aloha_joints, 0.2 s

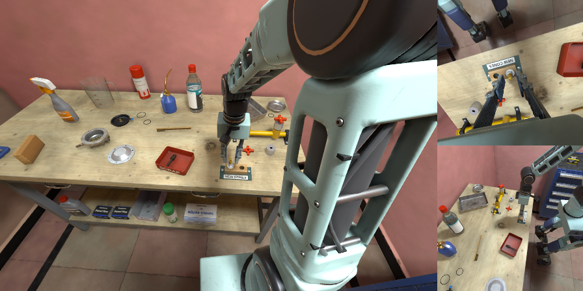R joints -10 10 -3 122 1 48 16, 406 45 86, 0 0 -100, 17 99 0, 31. Torso joints 353. Camera 0 128 589, 68 -6 -73, -9 -100 0
[-0.171, 0.177, -0.057, 2.132, 0.014, 0.835, 0.275, 0.22, 0.353]

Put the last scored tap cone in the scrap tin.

[-0.158, 0.156, -0.064, 2.052, 0.012, 0.939, 0.257, 0.22, 0.353]
